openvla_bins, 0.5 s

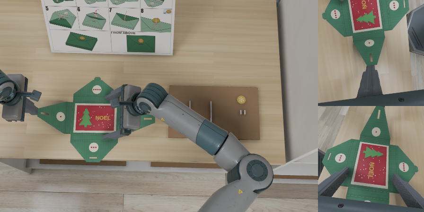R -167 36 1359, -57 22 79, 1 -96 27, 122. L -396 16 1312, 9 28 96, 0 96 -28, 0. Base. Camera 1335, 0 -27 -96

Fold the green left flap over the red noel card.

128 128 128 128 128 128 243 143 125 118 128 141 125 0 128 128 128
